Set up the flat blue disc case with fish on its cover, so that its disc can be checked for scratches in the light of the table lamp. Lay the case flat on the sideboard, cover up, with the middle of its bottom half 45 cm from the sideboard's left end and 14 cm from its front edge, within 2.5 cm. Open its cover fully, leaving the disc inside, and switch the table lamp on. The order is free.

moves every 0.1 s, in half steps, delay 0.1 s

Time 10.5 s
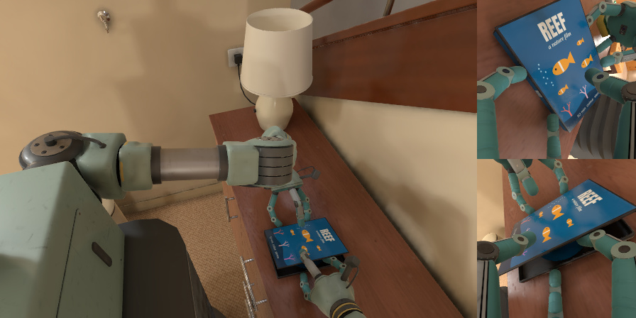C547 R538670315484552584560573467063t500463646i532518646m461519647e523630200 L532671347519557420515418444083t500548647i544475647m460470646e509597337

Rm517489499 Lm500526500
Rm519490499 Li491517497m500527500
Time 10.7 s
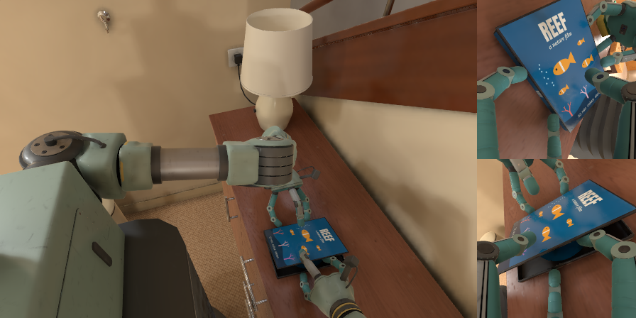C547 R538670315483552584561572467063t500463646i532518646m461519647e523630200 L532671347519557420515418444082t500548647i543476647m459471646e509597337

Rm520490499 Li491517497m500528500
R484506533517502498500m521490498 L510504462m500528500
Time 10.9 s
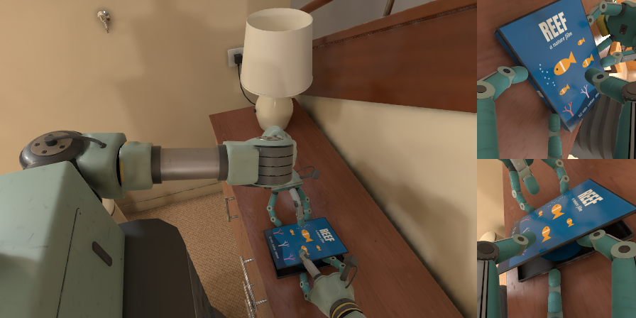C547 R538670315483552584561572467063t500463646i532518646m461519648e523630200 L532671347519558420514418444082t500548647i543477647m458473646e509597337

R488506524516492500500m522489498 L507504472i491515497m500528499
R493506512513480503500m522489497 L503504487
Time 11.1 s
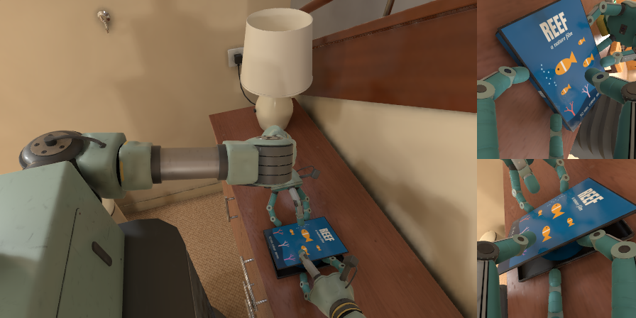C547 R537670315482552583561572468062t500463646i532518646m463519648e523630200 L532670347519557420514418445079t500548647i541480646m456477646e509597338

R497504503512472504500m522490497 L498504499i493511498m502524499
R503500497511472506500m521491496 L497504510i497508499m503521499
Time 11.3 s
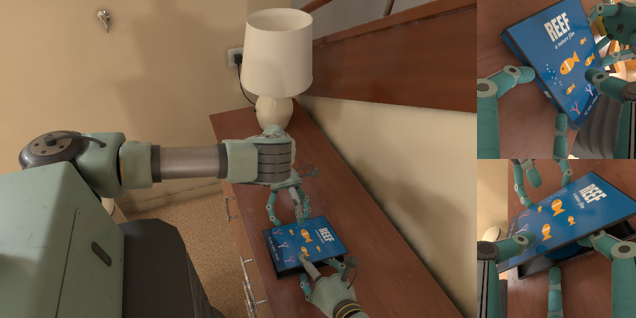C547 R537671314474552582562574473058t500463646i532518646m467516648e524630202 L532671348519555419513417446075t500548647i538488644m453489646e509597340

R504494501506484512500 L493502518i498501501m505513499
R504486508497500520500m512494496 L490498522i500496502m504506500e492502535
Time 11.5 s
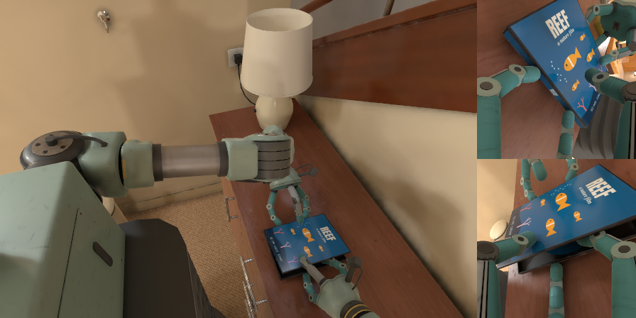C547 R538671313467550580562576479051t500463646i532518646m478513647e524630204 L532671350520554418513416448071t500548647i537491644m455499646e508598342

R502482514486512527500m505497497 L487492526i502494502m502498500
R503482515481520531500m499500499 L489484527i503492502m500494501
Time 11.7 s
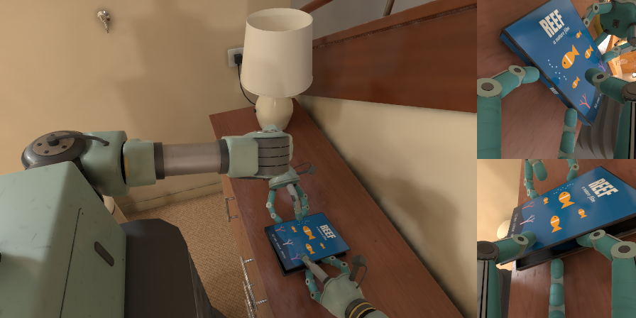C547 R538670314465550579555579475047t500463646i532518646m483511644e525629206 L531671352521553418514415449071t500548647i537487646m457499646e508597345

R504482514479526532500m494503501 L490480525i505491501m499489501
R506480515481530533500m487507502 L492474522i504492500m499484501
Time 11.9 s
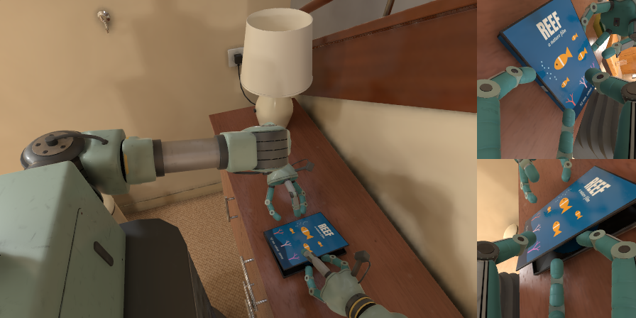C547 R539668316466551579546582466049t500463646i532518646m481512644e527627207 L530669354522553418514415449074t500548647i539481647m457494646e507596347

R505478517485532532500m487507502 L492470519i503494500m499485500
R501472521486532530500m490505501 L492466517m500489500
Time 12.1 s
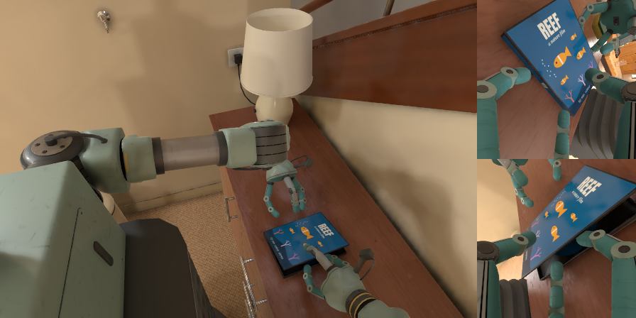C547 R539667317468552579534584458055t500463646i532518646m473516646e527626208 L530667356522553418514415449078t500548647i541477647m457483647e507594349

R498464532490534522500 L483464515m501493500
R496452543493532518500 L475460516m501496500
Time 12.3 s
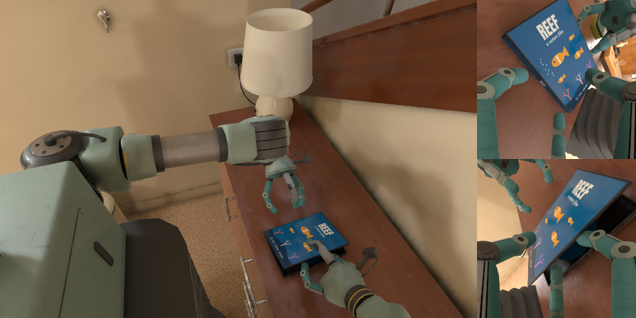C547 R540665319471553580523585452058t500463646i532518646m469518646e528625208 L529665357522553418514415449080t500548647i542476647m458478647e507591350

R498440550497524510500 L468454518
R504432552 L468450518
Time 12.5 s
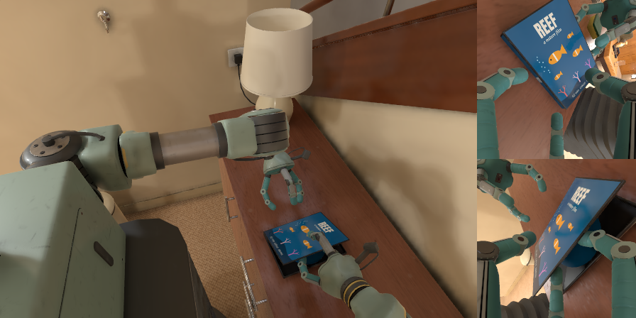C547 R540660324476553582516585450059t500463646i532518646m468519646e529623210 L527661359522553418514415449080t500548647i542476647m458476647e507587351

R505432555 L472448516
R504436562 L477452512
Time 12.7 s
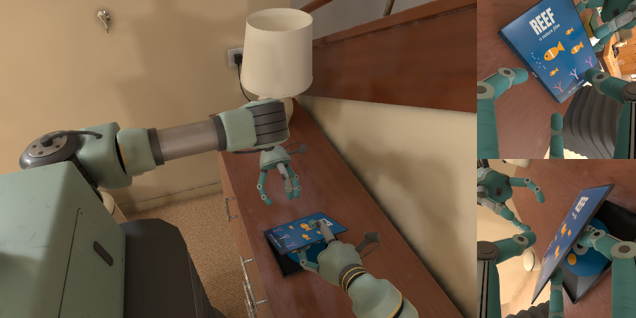C547 R540654328477553582514585449059t500463646i532518646m468519646e531620213 L524657360522553418514415449081t500548647i542476647m458476647e507583353

R499442571 L483456512
R493450576 L485462509
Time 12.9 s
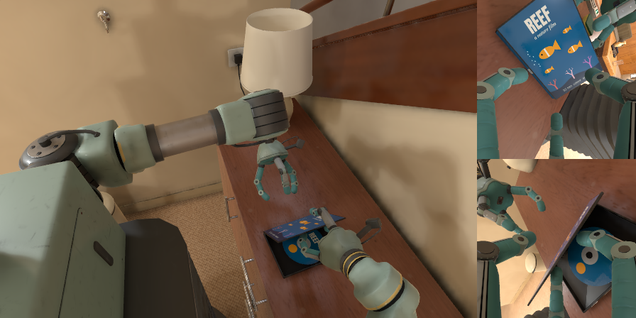C547 R541650334477553582514585449059t500463646i532518646m468519646e533617219 L523653361522553418514415449081t500548647i542476647m458476647e506579354

R486460581 L488468508
R479470581 L492476507
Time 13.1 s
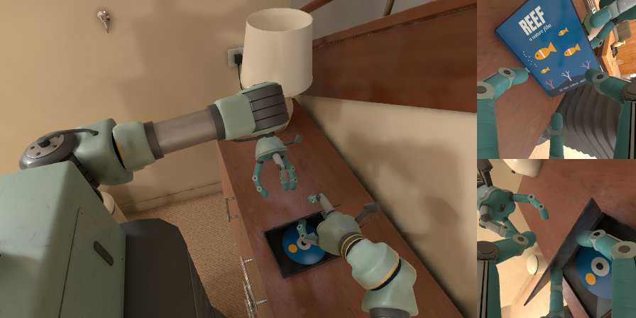C547 R540646341477553582514585449059t500463646i532518646m468519646e533615225 L522650362522553418514415449081t500548647i542476647m458476647e506576354

R477484579 L495484503
R477492574 L499490502
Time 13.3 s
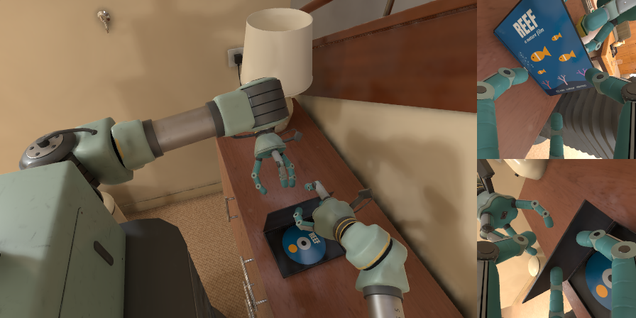C547 R538644348477553582514585449059t500463646i532518646m468519646e533613232 L521649363522553418514415449081t500548647i542476647m458476647e506575355

R479502565 L498494499
R482506555
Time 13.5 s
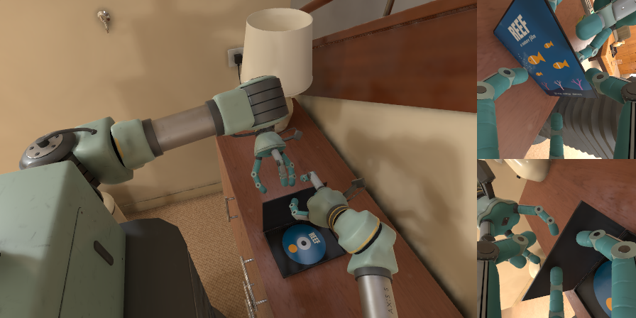C547 R537644355477553582514585449059t500463646i532518646m468519646e532613238 L521649363522553418514415449081t500548647i542476647m458476647e506575355

R486508543 L497500500503500500500
R489508527 L497502503504500501500
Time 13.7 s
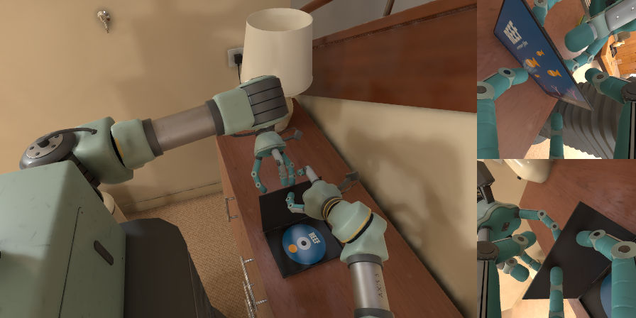C547 R535645359477553582514585449059t500463646i532518646m468519646e531613242 L521649363522553418514415449081t500548647i542476647m458476647e506575355

R496506489 L495512509506500502500
R503504448 L494520513506500502500
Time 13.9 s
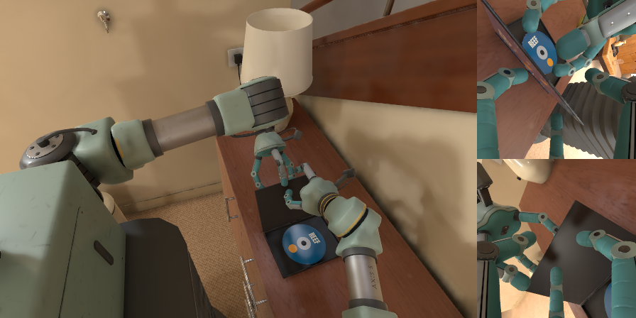C547 R535646360477553582514585449059t500463646i532518646m468519646e530614243 L521650364522554419514416448081t500548647i542476647m458476647e506576355

R511500416 L492530517507500501500
R512500405 L491536521509500502500
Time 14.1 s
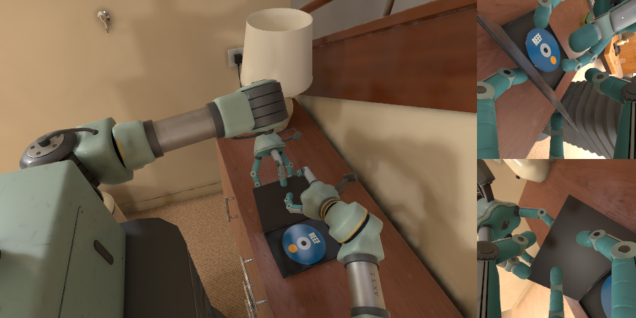C547 R536647354478553582514585449059t500463646i532518646m468519646e532615237 L521652366522556420515417446081t500548647i542476647m458476647e506578355

R511500404 L491544521512500502500e498546506
R510504405 L492548522513500503500e498550506
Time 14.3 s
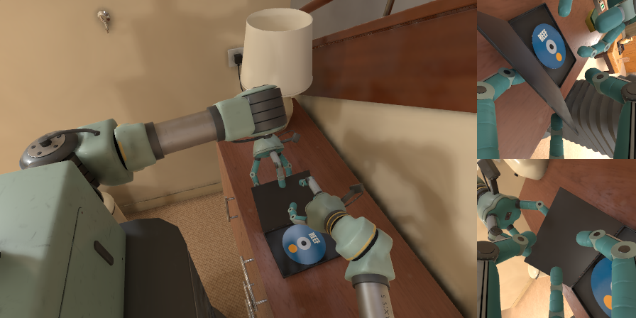C547 R537647346478553582514585449059t500463646i532518646m468519646e533615229 L520656368521558421515419444081t500548647i542476647m458476647e505582356

R511508406 L492550519513500503500
R511512406 L493550515510500503500
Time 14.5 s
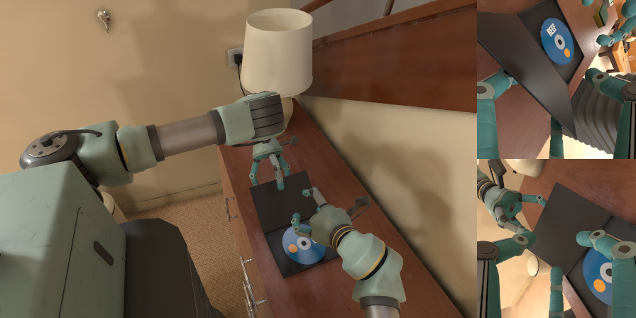C547 R538648338478553582514585449059t500463646i532518646m468519646e533616221 L520661370521561424516421441081t500548647i542476647m458476647e505585356

R511520409 L495548509
R510526411 L497542507504500501500
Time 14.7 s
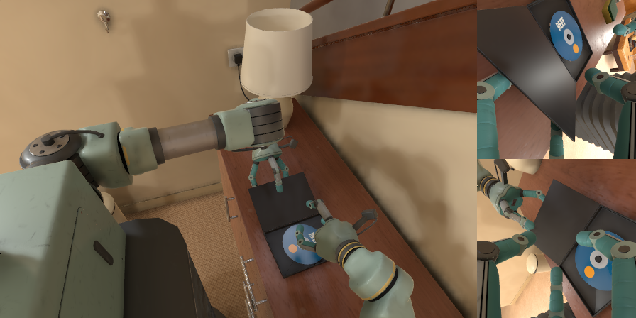C547 R539649330478553582514585449059t500463646i532518646m468519646e533617214 L519665371520563425516422439081t500548647i542476647m458476647e505590356

R510536414 L494534511
R510540418 L491526518
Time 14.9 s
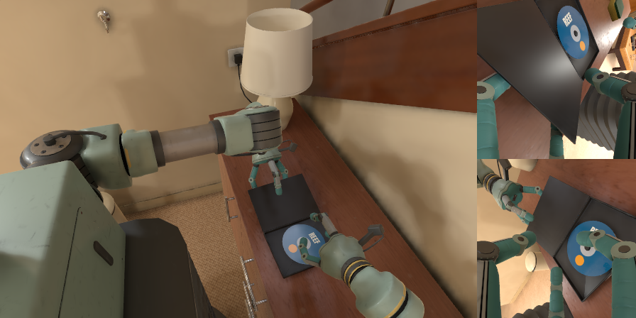C547 R540652323478553582514585449059t500463646i532518646m468519646e531618208 L519669372520564425517423439081t500548647i542476647m458476647e504593356

R510550423 L490518525
R508558432 L490512528
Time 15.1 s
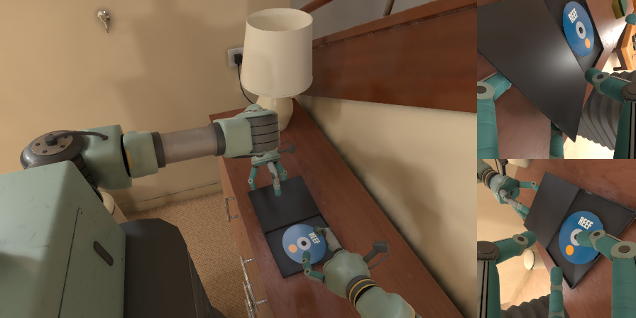C547 R542656316478553582514585449059t500463646i532518646m468519646e529620202 L518671374520564426517423438081t500548647i542476647m458476647e503596358

R503570451 L490506528
R500576472 L490502525
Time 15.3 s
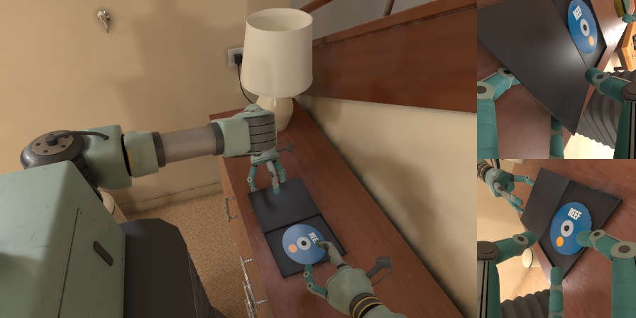C547 R542662311477553582514585449059t500463646i532518646m468519646e527623199 L518672376520564426517423438081t500548647i542476647m458476647e502597361

R498570490 L490494528
R497556500 L490490528
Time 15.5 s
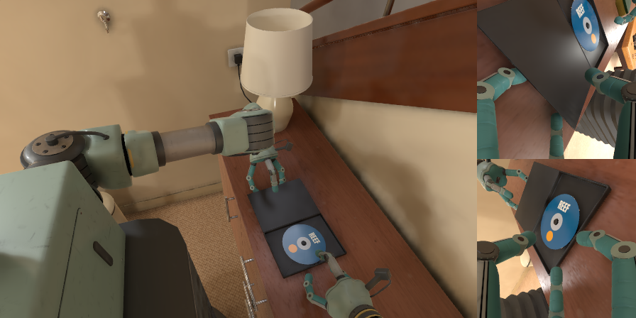C547 R542669310477553582514585449059t500463646i532518646m468519646e525627199 L517672379520564426517423438081t500548647i542476647m458476647e501597363

R496534505 L492488519
L495492509
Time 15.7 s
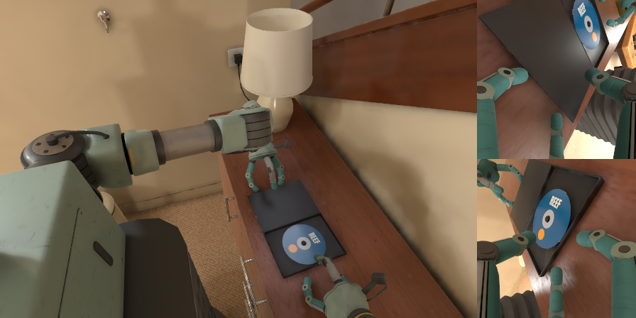C547 R542673310477553582514585449059t500463646i532518646m468519646e524629200 L516671381520564426517423438081t500548647i542476647m458476647e500597365

hold
hold
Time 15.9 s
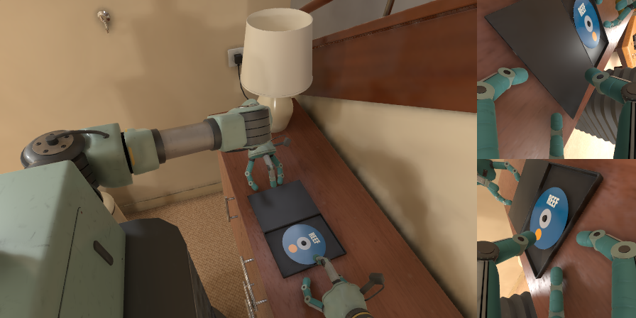C547 R542674311477553582514585449059t500463646i532518646m468519646e524629200 L516671382520564426517423438081t500548647i542476647m458476647e500597365

hold
R495496519 L491464505512494492500
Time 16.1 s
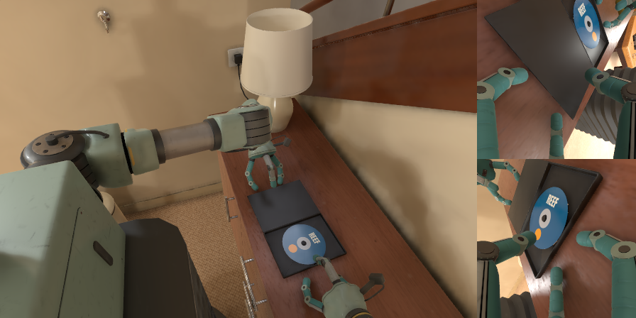C547 R542674311477553582514585449059t500463646i532518646m468519646e524629200 L516671381520564426517423438081t500548647i542476647m458476647e500597365

R491496539 L482430516523490485500
R487496551 L474408536533486478500e520404478
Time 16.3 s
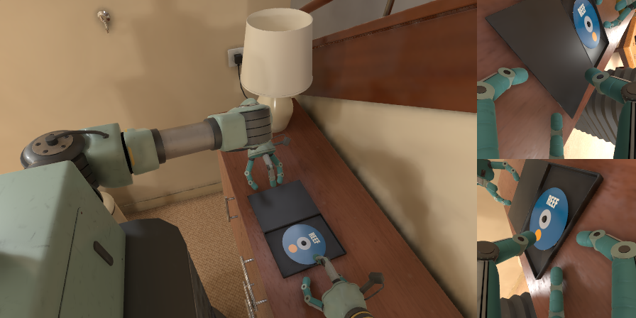C547 R542673313477553582514585449059t500463646i532518646m468519646e524629202 L516667383524567430516426435081t500548647i542476647m458476647e502592363

R484498549 L468412549534486476500
R483498553 L471434556534486476500
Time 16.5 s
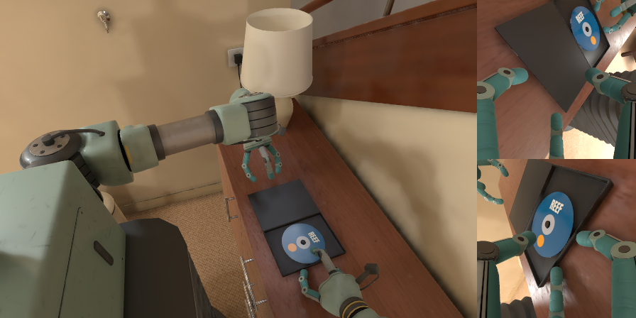C547 R541673318477553582514585449059t500463646i532518646m468519646e525630206 L514659387532572438514432428081t500548647i542476647m458476647e503583362

R480498563 L474456558533486478500
R476496578 L478476559533486478500
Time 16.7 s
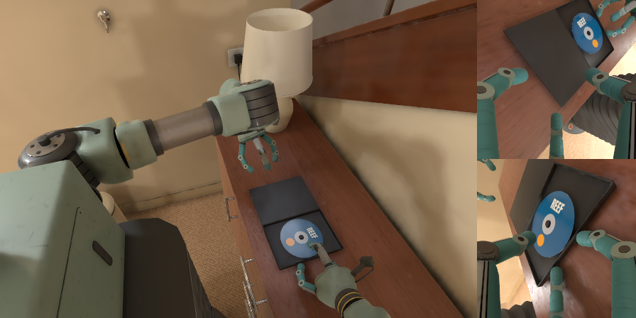C547 R539674323477553582514585449059t500463646i532518646m468519646e525630211 L511655392540575447512438422081t500548647i542476647m458476647e503579362

R475496585 L480484563534486476500
R471496590 L479488568534486476500
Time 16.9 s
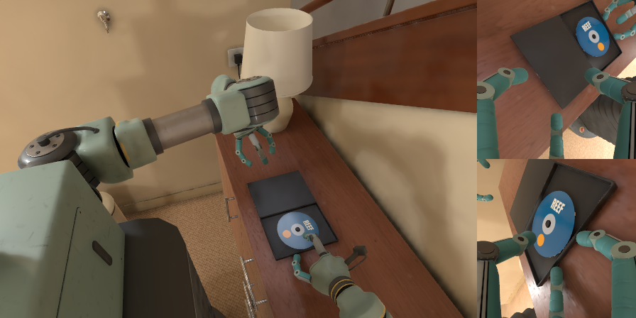C547 R537674330477553582514585449059t500463646i532518646m468519646e525630217 L510654398547577456512446417081t500548647i542476647m458476647e502579363

R471496590 L477492574534484476500
R470496591 L476494578534484476500
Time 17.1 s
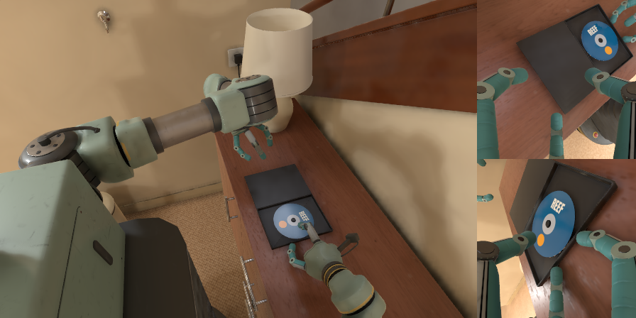C547 R535674338477553582514585449059t500463646i532518646m468519646e525630224 L509653404554577466512453412081t500548647i542476647m458476647e502579365

R471496590 L475496580534484476500
R471496590 L475496580534486476500e481524533
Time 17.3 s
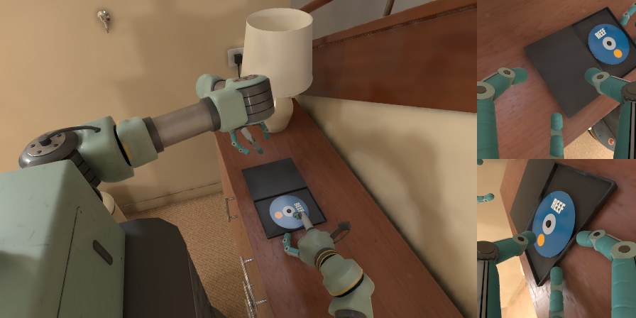C547 R533674346477553582514585449059t500463646i532518646m468519646e524630231 L507653412561576477513462409081t500548647i542476647m458476647e500581368

R471496590 L473496581536484478500
R471496590 L472496586536484478500
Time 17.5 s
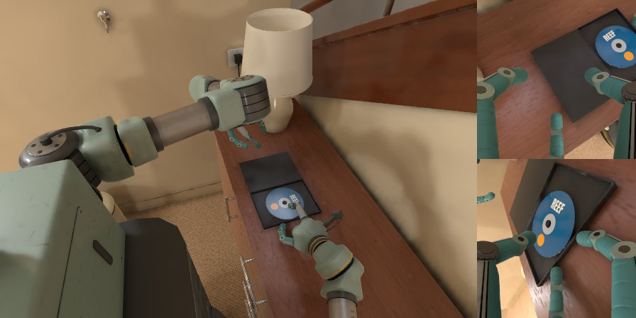C547 R530674354477553582514585449059t500463646i532518646m468519646e523630239 L505653419566574487515470406081t500548647i542476647m458476647e498583371

R473494588 L470498589534484476500
R475496580 L465500598534486476500
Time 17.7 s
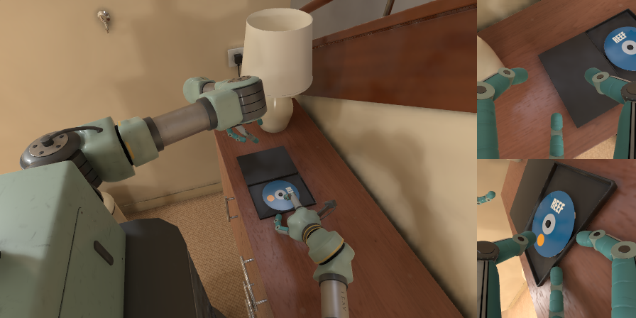C547 R528674362477553582514585449059t500463646i532518646m468519646e521630247 L503653427572570498518479404081t500548647i542476647m458476647e496585374

R478496569 L463502604534486476500e456542555
R481496552 L460502607534486476500
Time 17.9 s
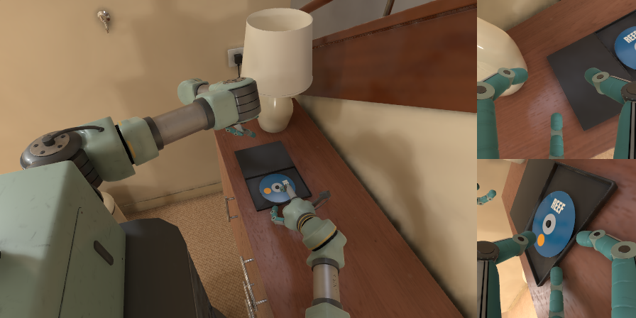C547 R526674368477553582514585449059t500463646i532518646m468519646e519629254 L500653437576564507520487403081t500548647i542476647m458476647e492589379

R488492531 L462502605534484476500
R499480492 L464502599534484476500
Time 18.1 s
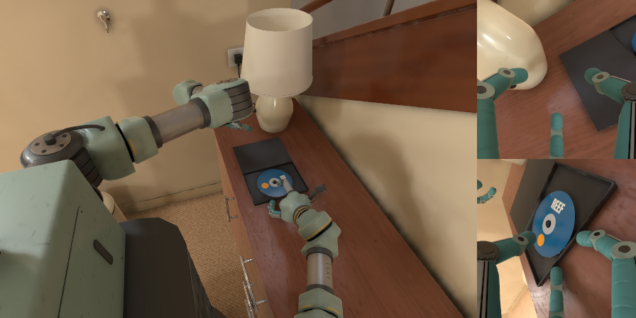C547 R525673372477553582514585449059t500463646i532518646m468519646e517628258 L497654446580558516523495403081t500548647i542476647m458476647e488592384

R509462456 L469502593534484476500
R516442436 L475502592533486478500
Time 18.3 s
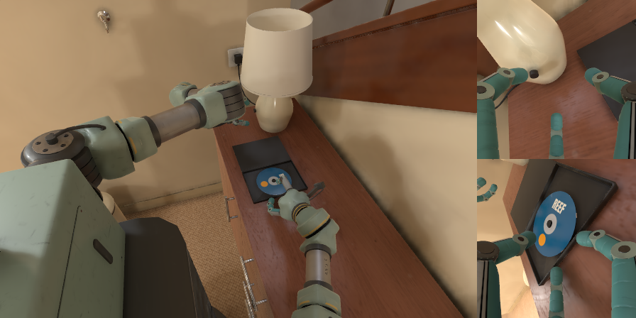C547 R526671370477553582514585449059t500463646i532518646m468519646e519628255 L494654455583550525528503404081t500548647i542476647m458476647e483596388

R513428439 L483502591528486481500
R509428453500500500500 L493504582523488485500
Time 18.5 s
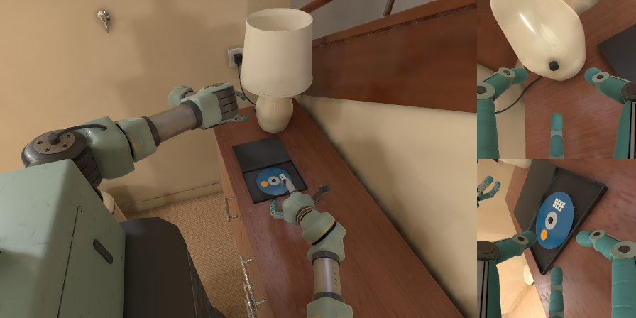C547 R528666365478553582514585449059t500463646i532518646m468519646e523625248 L493654463585542533532510406081t500548647i542476647m458476647e479599392

R504442467 L502506568518490487500
R501462480 L506504541
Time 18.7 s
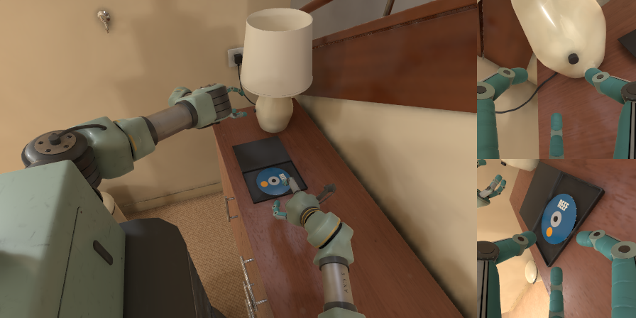C547 R528660362478553582514585449059t500463646i532518646m468519646e526622244 L493655470585537537535514407081t500548647i542476647m458476647e474601395

hold
L502496501503498500500
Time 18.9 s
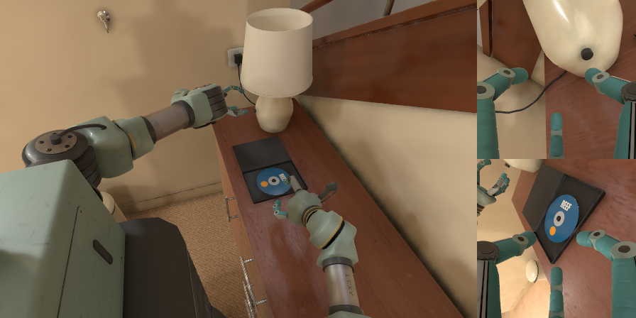C547 R528658361478553582514585449059t500463646i532518646m468519646e527621243 L494656473585534539536515408081t500548647i542476647m458476647e473601396

hold
hold
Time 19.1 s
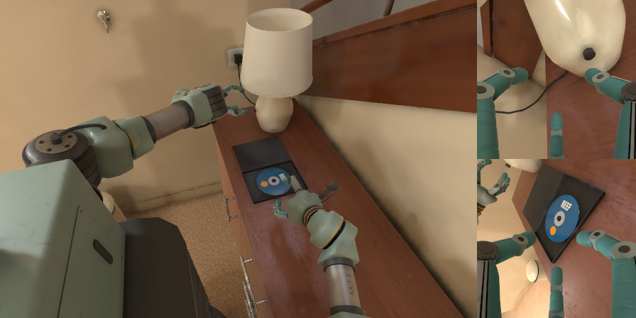C547 R528658361478553582514585449059t500463646i532518646m468519646e527621243 L494655473585534540537516408081t500548647i542476647m458476647e473601395

hold
L504496495
L508496493
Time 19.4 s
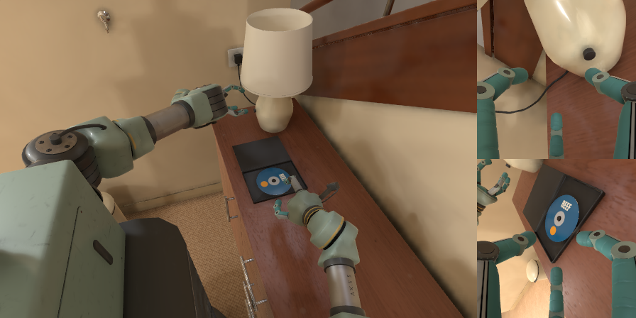C547 R528658361478553582514585449059t500463646i532518646m468519646e527621243 L494655473585534540537516408081t500548647i542476647m458476647e473601395

L512496492
L512496492
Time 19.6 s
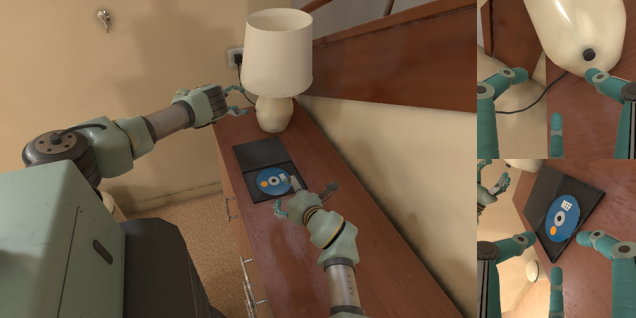C547 R528658361478553582514585449059t500463646i532518646m468519646e527621243 L494656473585534540537516408081t500548647i542476647m458476647e474601395

L512496494
L512496497
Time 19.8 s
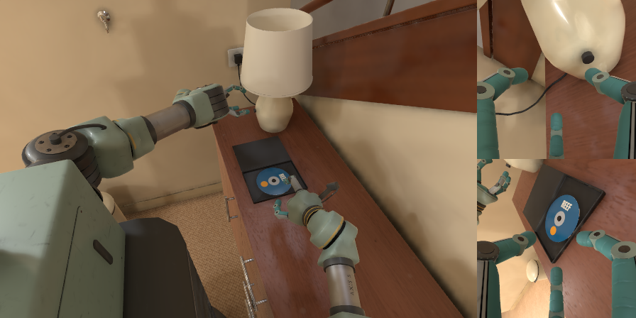C547 R528658361478553582514585449059t500463646i532518646m468519646e527621243 L496656472585534540537516408081t500548647i542476647m458476647e475601394

L511496499
L513496500
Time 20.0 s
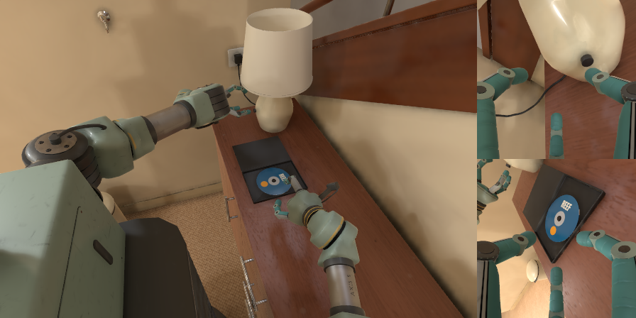C547 R528658361478553582514585449059t500463646i532518646m468519646e527621243 L497656472585534540537516408081t500548647i542476647m458476647e475600394

L513494500
L513494500
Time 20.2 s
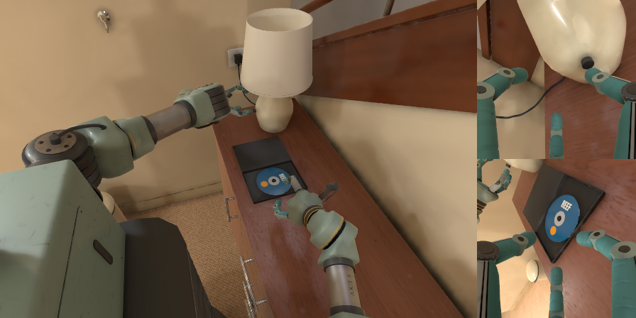C547 R528658361478553582514585449059t500463646i532518646m468519646e527621243 L498656473585534540537516408081t500548647i542476647m458476647e475600394

L512494502
L512496502
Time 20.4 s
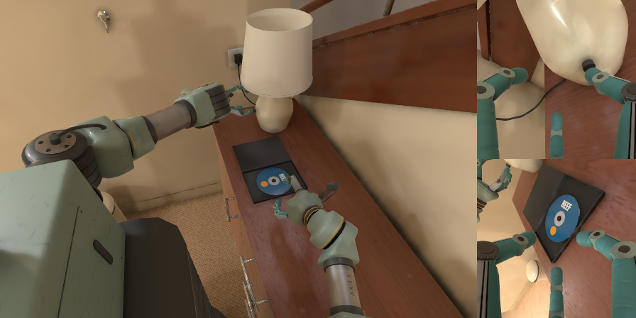C547 R528658361478553582514585449059t500463646i532518646m468519646e527621243 L499656473585534540537516408081t500548647i542476647m458476647e475600394

L513496500
L517496501
